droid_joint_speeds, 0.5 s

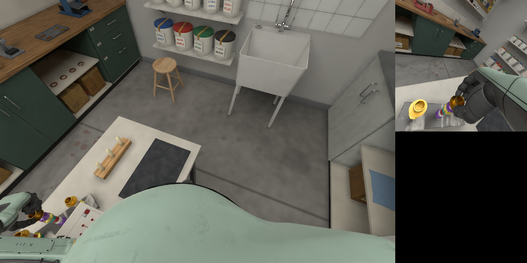R joints -69 25 99 -36 -107 56, 385 495 203, -1 1 -100, 100 -5 -1, 21, tips 19 35 148, 31 75 150, 8 76 149, -14 51 67. Torso joints 766. Base. Camera 97 -22 878, 53 -18 -83, -32 -95 0

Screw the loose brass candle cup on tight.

[-0.03, 0.09, -0.17, -0.11, -0.15, 0.32, 0.79, -0.002, -0.021, 0.005, 0.002, 0.011, 0.002, 0.000, 0.010, 0.003, 0.000, 0.000, 0.000, 0.000, 0.000, 0.000, 0.000]
